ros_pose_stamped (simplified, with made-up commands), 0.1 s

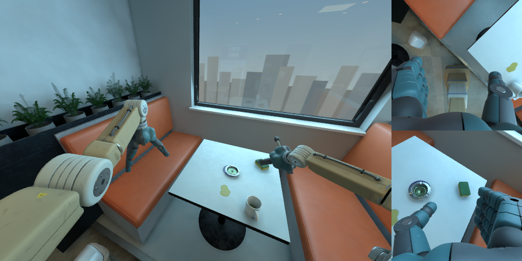R 503 -698 1061, 63 -33 -70, -26 -94 20, 101, tips 0 -65 180, 43 62 184, 14 62 184, -14 62 184, -43 62 184. L 682 -2 1161, 0 0 -100, 0 -100 0, 156, tips 0 97 180, 43 -93 183, 14 -93 183, -14 -93 183, -43 -93 183. Camera 104 -41 1612, 81 -32 -49, -37 -93 0
right_pose: {position: {x: 0.5027, y: -0.6984, z: 1.0611}, orientation: {x: 0.919, y: -0.088, z: 0.356, w: 0.145}}
right_gripper: {position: 0.1009}
right_thumb: {thumb_x: 0.0000, thumb_y: -0.0651, thumb_z: 0.1802}
right_index: {index_x: 0.0427, index_y: 0.0616, index_z: 0.1838}
right_middle: {middle_x: 0.0142, middle_y: 0.0616, middle_z: 0.1838}
right_ring: {ring_x: -0.0142, ring_y: 0.0616, ring_z: 0.1838}
right_little: {little_x: -0.0427, little_y: 0.0616, little_z: 0.1838}
left_pose: {position: {x: 0.6821, y: -0.0021, z: 1.1614}, orientation: {x: -1.000, y: -0.002, z: -0.002, w: 0.001}}
left_gripper: {position: 0.1564}
left_thumb: {thumb_x: 0.0000, thumb_y: 0.0966, thumb_z: 0.1802}
left_index: {index_x: 0.0427, index_y: -0.0934, index_z: 0.1834}
left_middle: {middle_x: 0.0142, middle_y: -0.0934, middle_z: 0.1834}
left_ring: {ring_x: -0.0142, ring_y: -0.0934, ring_z: 0.1834}
left_little: {little_x: -0.0427, little_y: -0.0934, little_z: 0.1834}

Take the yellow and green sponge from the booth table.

right_pose: {position: {x: 0.5377, y: -0.7357, z: 1.0740}, orientation: {x: 0.922, y: -0.087, z: 0.341, w: 0.164}}
right_gripper: {position: 0.1024}
right_thumb: {thumb_x: 0.0000, thumb_y: -0.0657, thumb_z: 0.1802}
right_index: {index_x: 0.0427, index_y: 0.0618, index_z: 0.1838}
right_middle: {middle_x: 0.0142, middle_y: 0.0618, middle_z: 0.1838}
right_ring: {ring_x: -0.0142, ring_y: 0.0628, ring_z: 0.1838}
right_little: {little_x: -0.0427, little_y: 0.0618, little_z: 0.1838}
left_pose: {position: {x: 0.6817, y: -0.0019, z: 1.1612}, orientation: {x: -1.000, y: -0.002, z: -0.001, w: 0.001}}
